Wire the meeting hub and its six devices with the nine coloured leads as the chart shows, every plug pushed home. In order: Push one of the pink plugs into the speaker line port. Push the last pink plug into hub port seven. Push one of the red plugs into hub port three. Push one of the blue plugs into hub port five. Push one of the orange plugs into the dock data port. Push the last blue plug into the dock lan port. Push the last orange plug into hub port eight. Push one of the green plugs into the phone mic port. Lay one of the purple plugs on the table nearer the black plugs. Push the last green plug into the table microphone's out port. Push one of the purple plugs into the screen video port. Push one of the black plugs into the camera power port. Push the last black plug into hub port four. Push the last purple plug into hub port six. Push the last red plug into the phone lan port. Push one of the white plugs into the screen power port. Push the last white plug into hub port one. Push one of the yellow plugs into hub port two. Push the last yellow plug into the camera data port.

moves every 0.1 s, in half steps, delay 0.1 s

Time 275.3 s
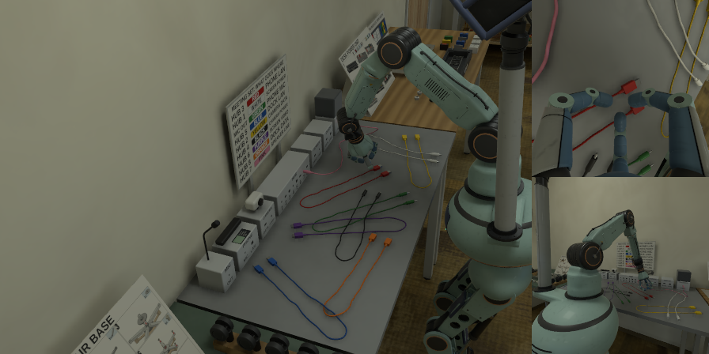C533 R570783692534590527587481455025t500480633i517510633m482510633e584654644

R510520505494516502500
R506514504496508501500
R503508503
R503504501
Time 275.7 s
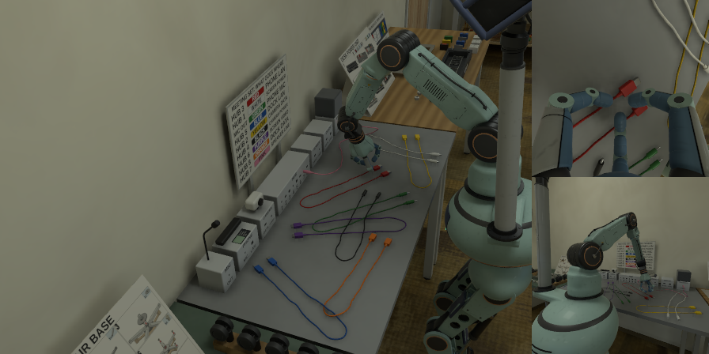C533 R572786693535592520582480447025t500480633i517510633m482510633e584657647

hold
R500500500
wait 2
R503504501
R506508504
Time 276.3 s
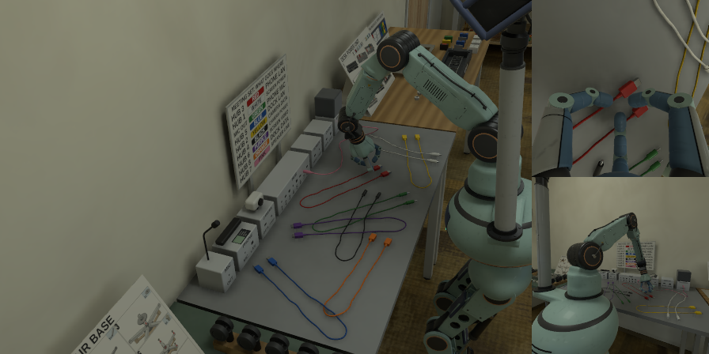C533 R572787693535592520583480447025t500480633i517510633m482510633e584657647

R509514507
R511516507
R510518505
R508518504
